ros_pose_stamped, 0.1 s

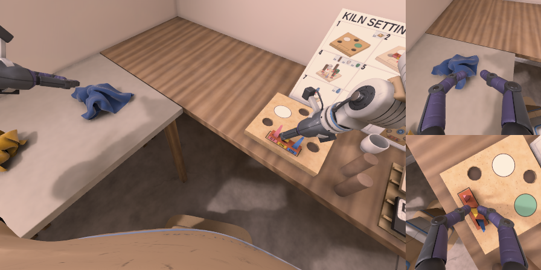R 418 -182 70, 35 19 -92, 48 -88 1, 10, tips 0 -13 146, 0 14 147. L 392 433 191, 73 -13 -67, -17 -98 0, 25, tips 0 21 146, 0 -21 146. Base. Camera 96 14 480, 55 10 -83, 18 -98 0
right_pose: {position: {x: 0.4180, y: -0.1819, z: 0.0701}, orientation: {x: -0.948, y: -0.245, z: -0.197, w: 0.047}}
right_gripper: {position: 0.0104}
right_thumb: {thumb_x: 0.0000, thumb_y: -0.0126, thumb_z: 0.1458}
right_index: {index_x: 0.0000, index_y: 0.0144, index_z: 0.1466}
left_pose: {position: {x: 0.3924, y: 0.4327, z: 0.1909}, orientation: {x: 0.910, y: -0.079, z: 0.405, w: 0.035}}
left_gripper: {position: 0.0254}
left_thumb: {thumb_x: 0.0000, thumb_y: 0.0212, thumb_z: 0.1456}
left_index: {index_x: 0.0000, index_y: -0.0208, index_z: 0.1462}
base: {forward: 0.0000, left: 0.0000, turn_left: 0.000}

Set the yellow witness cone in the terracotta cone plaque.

right_pose: {position: {x: 0.4179, y: -0.1800, z: 0.0685}, orientation: {x: -0.949, y: -0.242, z: -0.197, w: 0.042}}
right_gripper: {position: 0.0000}
right_thumb: {thumb_x: 0.0000, thumb_y: -0.0108, thumb_z: 0.1455}
right_index: {index_x: 0.0000, index_y: 0.0109, index_z: 0.1453}
left_pose: {position: {x: 0.3926, y: 0.4334, z: 0.1905}, orientation: {x: 0.910, y: -0.079, z: 0.405, w: 0.035}}
left_gripper: {position: 0.0255}
left_thumb: {thumb_x: 0.0000, thumb_y: 0.0214, thumb_z: 0.1456}
left_index: {index_x: 0.0000, index_y: -0.0212, index_z: 0.1463}
base: {forward: 0.0000, left: 0.0002, turn_left: 0.000}
